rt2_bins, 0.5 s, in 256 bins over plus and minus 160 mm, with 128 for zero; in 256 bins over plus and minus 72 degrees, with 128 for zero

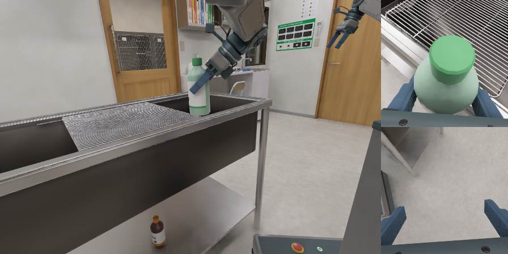R 720 -253 918, 15 41 -90, 98 -18 8, 110. L 131 449 796, 12 71 -69, 99 -16 0, 64. Camera -457 402 867, 94 12 -32, 11 -99 -6

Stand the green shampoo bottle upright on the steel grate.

0 128 129 128 128 128 128 0 184 201 131 130 128 135 129
